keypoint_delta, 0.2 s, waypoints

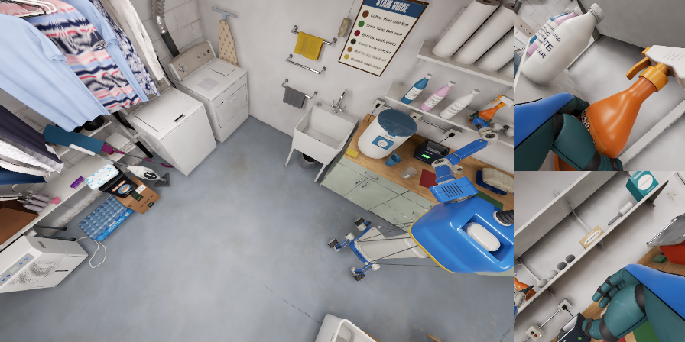R 1776 1092 272, -36 8 93, 93 -1 36, 30, tips 15 24 124, 21 70 125, 4 69 125. L 1740 933 994, 73 0 68, 68 0 -73, 62, tips 16 -10 125, 21 -91 126, 4 -83 124. Base. Camera 2350, 1 88 48, 100 -1 0

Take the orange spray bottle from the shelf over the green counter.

R500500500496500498505500501t500499500i500501500m500500500 L500500500490500510511500488t501476498i499518501m500507499 B500500500
